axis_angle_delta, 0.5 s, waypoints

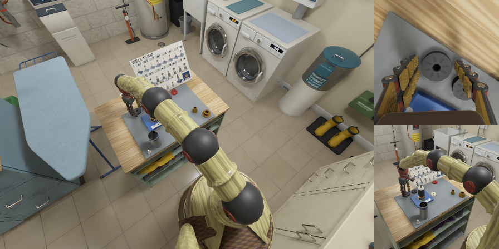R 729 421 835, 1 0 -100, 86 -51 1, 65. Camera 46 186 1732, 48 -10 -87, -19 -98 1

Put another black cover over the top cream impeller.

position: 0.0 -0.1 0.0; rotation: 0.99 0.10 -0.06 0.2; gripper: 4.3
